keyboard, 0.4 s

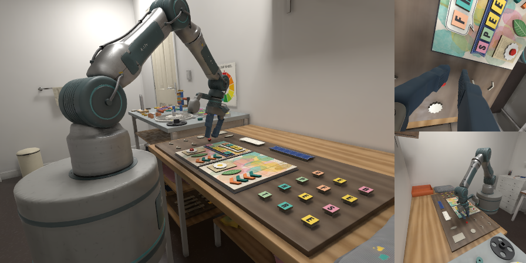R 34 261 1018, -26 96 -14, -84 -29 -46, 23. Camera 319, -2 23 97, 100 7 0

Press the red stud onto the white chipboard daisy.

> a2 f8 w34 k1 j2
